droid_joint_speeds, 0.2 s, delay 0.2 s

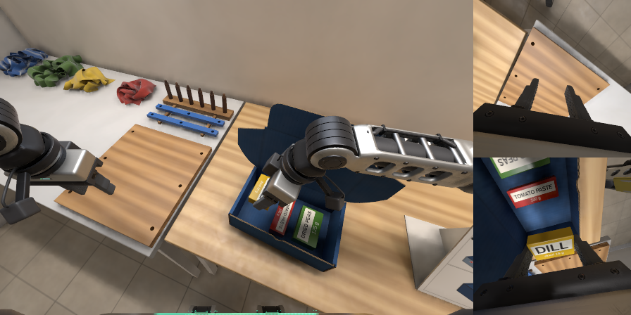R joints 59 44 -78 131 60 -78 22, 330 -69 143, 15 30 -94, -88 47 2, 74. L joints 67 85 -77 137 76 -80 53, 313 301 183, 14 0 -99, 0 100 0, 50. Torso joints 475. Base. Head 0 52. Camera 115 0 541, 62 0 -79, 0 -100 0

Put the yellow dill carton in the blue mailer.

[0.00, 0.01, 0.00, -0.01, 0.00, 0.02, -0.03, 0.35, 0.00, 0.00, 0.00, 0.00, 0.00, 0.00, 0.00, 0.54, 0.000, 0.000, 0.000, 0.00, 0.00, 0.00]
